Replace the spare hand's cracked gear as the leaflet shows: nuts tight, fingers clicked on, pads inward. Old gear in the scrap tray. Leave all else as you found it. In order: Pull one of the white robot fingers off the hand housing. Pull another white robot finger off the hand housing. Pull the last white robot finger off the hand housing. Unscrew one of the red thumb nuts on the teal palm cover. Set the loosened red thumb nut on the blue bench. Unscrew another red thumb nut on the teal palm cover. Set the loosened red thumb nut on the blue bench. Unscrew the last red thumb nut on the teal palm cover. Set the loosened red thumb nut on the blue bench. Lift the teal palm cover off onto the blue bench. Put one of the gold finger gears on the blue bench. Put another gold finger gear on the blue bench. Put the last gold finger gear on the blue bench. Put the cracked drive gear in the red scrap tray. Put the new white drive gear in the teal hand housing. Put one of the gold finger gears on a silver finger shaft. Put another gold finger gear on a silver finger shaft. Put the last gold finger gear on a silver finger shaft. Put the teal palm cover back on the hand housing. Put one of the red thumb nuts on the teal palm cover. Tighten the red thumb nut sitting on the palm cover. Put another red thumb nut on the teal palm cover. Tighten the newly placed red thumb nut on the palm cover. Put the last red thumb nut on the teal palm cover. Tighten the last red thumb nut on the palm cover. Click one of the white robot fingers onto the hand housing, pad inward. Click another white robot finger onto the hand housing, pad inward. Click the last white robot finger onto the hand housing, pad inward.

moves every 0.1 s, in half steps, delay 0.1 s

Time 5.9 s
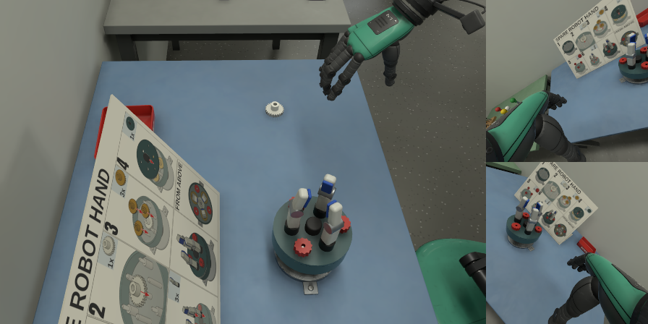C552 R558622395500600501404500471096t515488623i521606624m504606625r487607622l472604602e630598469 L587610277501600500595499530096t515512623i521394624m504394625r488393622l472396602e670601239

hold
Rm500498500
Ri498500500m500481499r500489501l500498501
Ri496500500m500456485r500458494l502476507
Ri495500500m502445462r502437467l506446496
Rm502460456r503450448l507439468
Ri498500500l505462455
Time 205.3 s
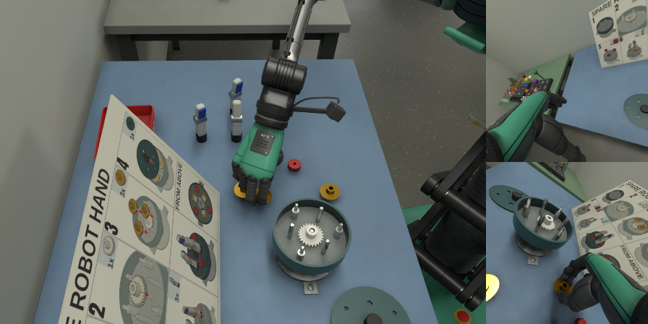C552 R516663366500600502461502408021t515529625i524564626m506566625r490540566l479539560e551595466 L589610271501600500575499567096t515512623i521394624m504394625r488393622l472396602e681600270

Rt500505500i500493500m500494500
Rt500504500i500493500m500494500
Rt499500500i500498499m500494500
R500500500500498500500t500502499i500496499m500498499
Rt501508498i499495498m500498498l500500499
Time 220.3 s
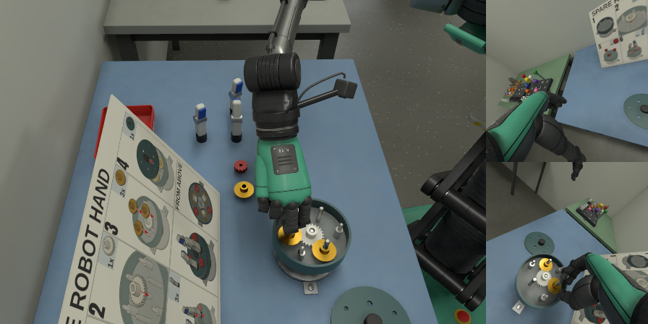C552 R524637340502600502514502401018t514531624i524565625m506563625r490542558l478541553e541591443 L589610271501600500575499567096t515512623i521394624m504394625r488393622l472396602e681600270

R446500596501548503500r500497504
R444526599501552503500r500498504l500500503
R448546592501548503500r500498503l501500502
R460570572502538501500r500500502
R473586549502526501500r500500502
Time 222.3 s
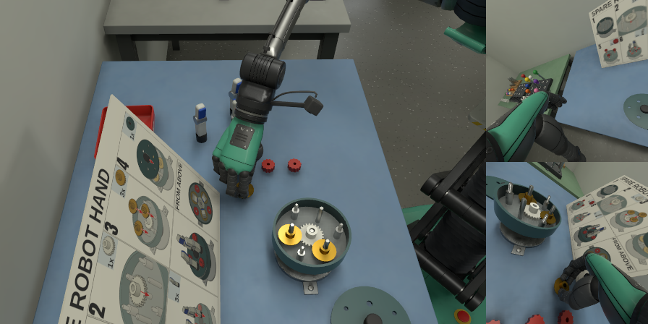C552 R507663369500600501462501408013t515533624i524561625m506560625r490540566l478539560e551595466 L589610271501600500575499567096t515512623i521394624m504394625r488393622l472396602e681600270

R500500500500498500500t500505500i500495500m500494500
Rt500500499i500495500m500500499
Rt500504498i500499499m500498498
Rt500509497i499498499m500496498r500501499l501500498
Rt501512497i499497498m500494498r500500497
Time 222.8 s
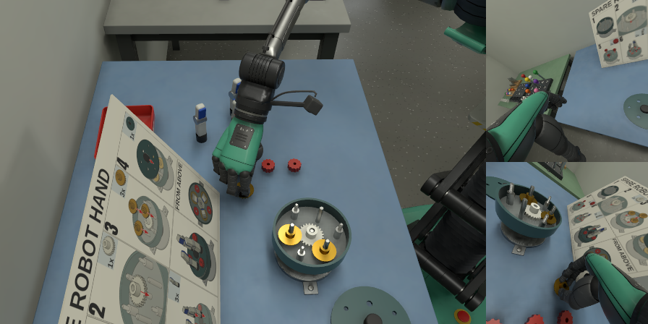C552 R507663369500600502463501407009t515534624i524557625m506558625r490540566l478539560e551595466 L589610271501600500575499567096t515512623i521394624m504394625r488393622l472396602e681600270

R500498500t501509498i499497499m500496499l501500497
R500492500r500500497
R500480500r500500497l501500497
R503452499t500507498r500500497
R506424497500496500500r500500497l500500498
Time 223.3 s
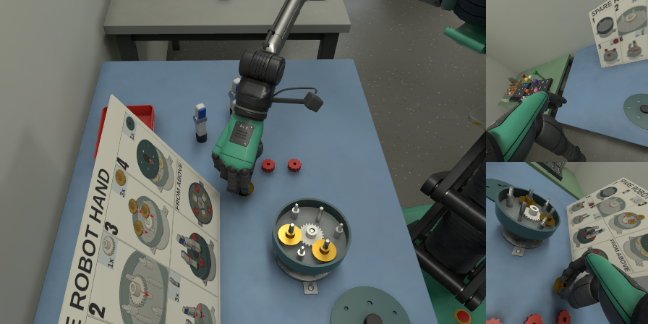C552 R507660369500600502462502407008t516535624i524558625m506558626r490540561l479539556e551595466 L589610271501600500575499567096t515512623i521394624m504394625r488393622l472396602e681600270

R517404487500484500500r500501498l500501498e499480502
R530400476500470500500t500508498m499495498r500501498e493478491
R548410461500454500500t500509497l500501498
R566428448501438498500m500495497r500501498
R579450437501426498500i499496498l500501498
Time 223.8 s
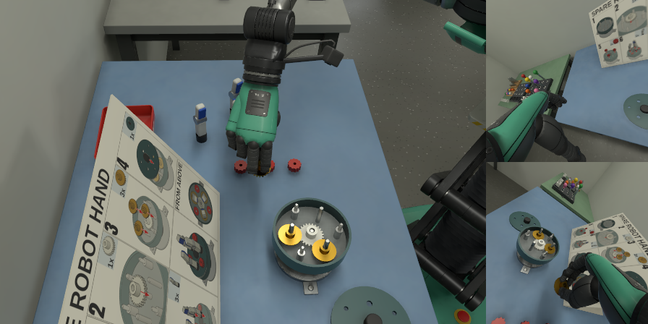C552 R514638364499600502482501402007t515535624i524558625m506557626r490540558l479540553e551591465 L589610271501600500575499567096t515512623i521394624m504394625r488393622l472396602e681600270

R585468434500420500500
R583486438498422499500m500495498r499501499l500501499
R573500443499432497500
R552518459499452497500e481502442
R530528476500472500500e490502466
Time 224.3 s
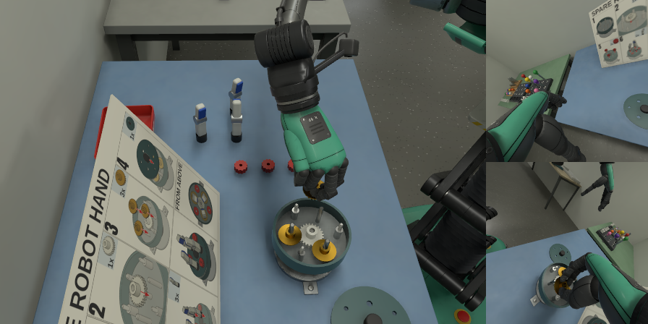C552 R536631347499600502553502415007t515535624i524558625m507558625r490542556l478542551e542590448 L589610271501600500575499567096t515512623i521394624m504394625r488393622l472396602e681600270

R512520491500486500500e496504486
R505506499
hold
hold
hold
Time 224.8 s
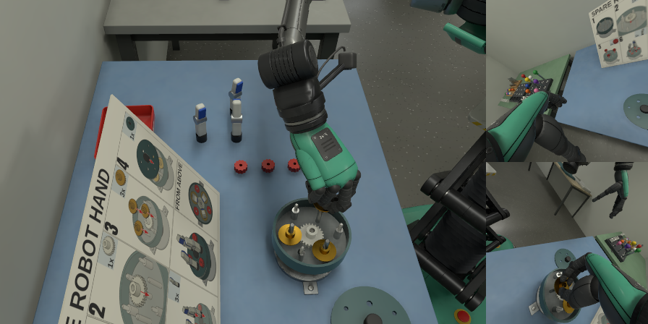C552 R539635345499600502561502421007t515535624i524558625m507558625r490542556l478542551e541590443 L589610271501600500575499566096t515512623i521394624m504394625r488393622l472396602e681600270

hold
R499502502498500503500
R499506502497500505500
R501512503
R502514501499500502500
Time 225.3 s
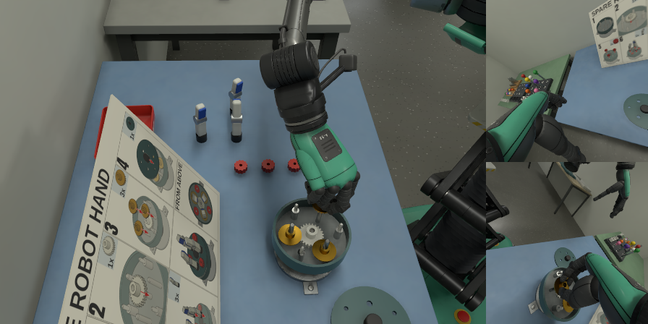C552 R539636345497600501561502421007t515535624i524558625m507558625r490542556l478542551e541591444 L589610271501600500575499567096t515512623i521394624m504394625r488393622l472396602e681601270

R500516500
R500514500
R500508500
R500502500
hold
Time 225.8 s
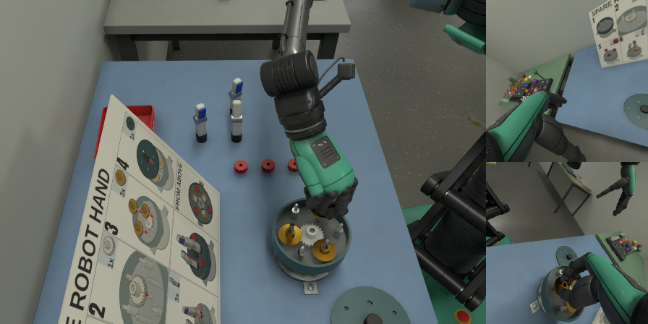C552 R539640345497600500561502421007t515535624i524558625m507558625r490542556l478542551e541592444 L589610271501600500575499567096t515512623i521394624m504394625r488393622l472396602e681601270

hold
R502510501
R502520501
R500526500
R500524500
R500526500
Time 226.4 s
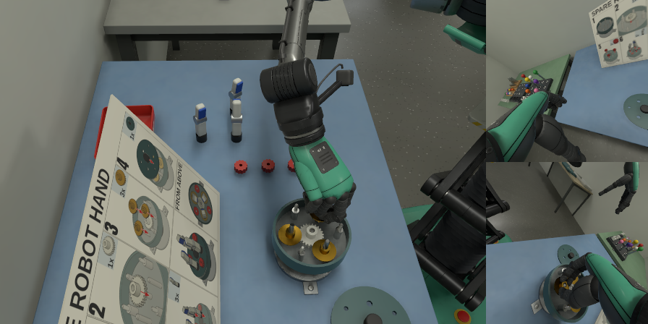C552 R539643345497600500561502421007t515535624i524558625m507558625r490542556l478542551e541593444 L589610271501600500575499567096t515512623i521394624m504394625r488393622l472396602e681601270

R500524500
hold
R502504501t501508498r500501499
hold
hold
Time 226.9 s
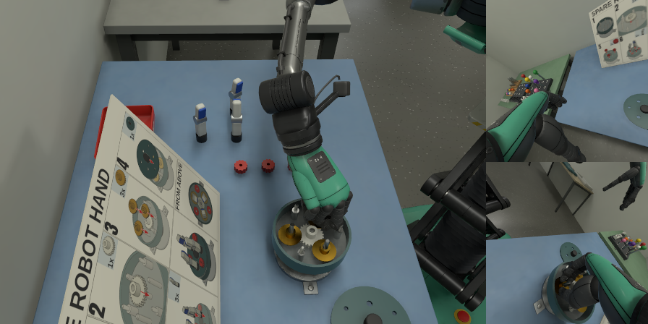C552 R539648345497600500561502421007t515535624i524558625m507558625r490542556l478542551e541595444 L589610271501600500575499567096t515512623i521394624m504394625r488393622l472396602e681601270

Rt501504499i500498500m500497499
R500498500t500500499i500501500m500501500r500499500
R500486500t500499500
R500470500t500499500i500502500m500502500
R502462501t500498500i500502500m500502500
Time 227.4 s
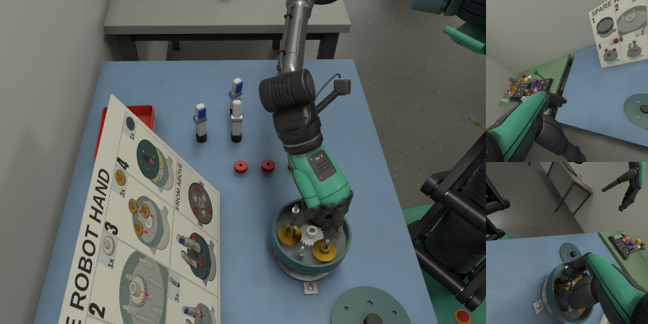C552 R539646345497600500561502421010t515534624i524559625m507559626r490542556l478542551e541594444 L589610271501600500575499567096t515512623i521394624m504394625r488393622l472396602e681601270

R501462498500504500500t500499500i500501500r500500501l500500501e500482500
R507466483500520500500t500494500i500506500m500507500r500499502l500498504
R517472468500542500500t500491500i500510500m500510499r500499506l500499503
R526480452501562498500r500499504l501498505
R532484442501576498500t500495500m500505500r500501505l501500503
